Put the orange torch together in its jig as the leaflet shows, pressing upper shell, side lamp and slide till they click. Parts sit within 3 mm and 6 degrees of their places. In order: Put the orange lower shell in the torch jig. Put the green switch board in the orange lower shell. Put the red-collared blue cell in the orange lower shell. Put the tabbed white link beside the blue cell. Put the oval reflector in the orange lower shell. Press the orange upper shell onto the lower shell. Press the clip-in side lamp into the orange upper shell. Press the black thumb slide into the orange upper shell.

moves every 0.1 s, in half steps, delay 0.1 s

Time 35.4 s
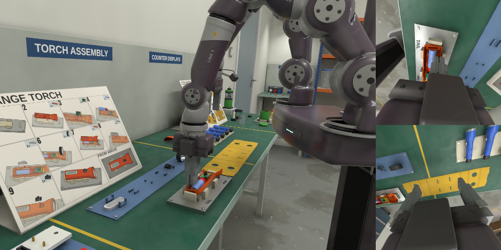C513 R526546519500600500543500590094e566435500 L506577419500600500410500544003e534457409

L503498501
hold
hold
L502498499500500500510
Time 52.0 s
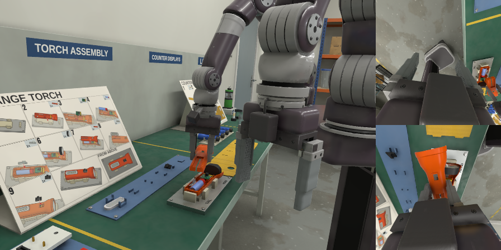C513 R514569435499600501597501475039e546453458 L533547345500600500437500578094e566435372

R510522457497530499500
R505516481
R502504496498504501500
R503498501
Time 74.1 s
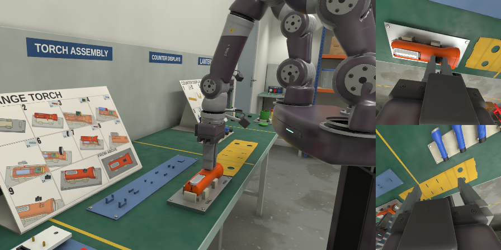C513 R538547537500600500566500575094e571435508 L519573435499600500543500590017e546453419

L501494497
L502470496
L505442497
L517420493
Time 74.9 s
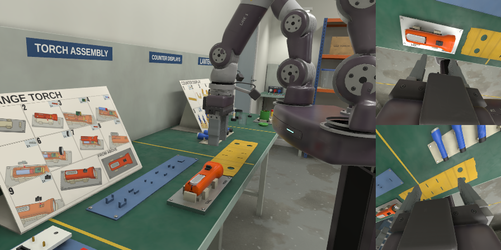C513 R538547537500600500566500575094e571435508 L524551433498600500543500590058e559440412

hold
hold
hold
hold
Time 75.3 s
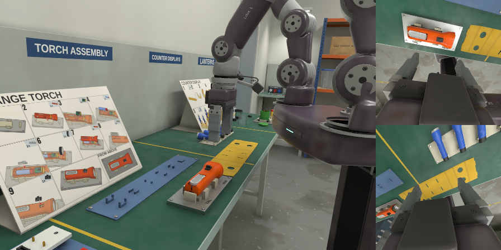C513 R538547537500600500566500575094e571435508 L525549432499600500543500590094e562437410

hold
hold
hold
hold
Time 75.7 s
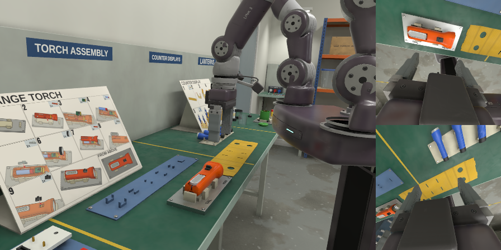C513 R538547537500600500566500575094e571435508 L525549432499600500543500590094e562437410

hold
hold
hold
hold
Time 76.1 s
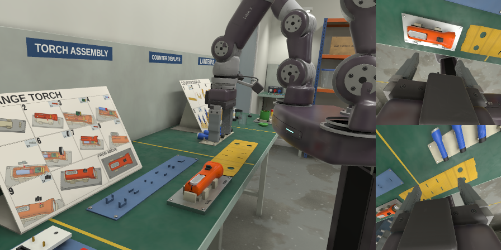C513 R538547537500600500566500575094e571435508 L525549432499600500543500590094e562437410

done
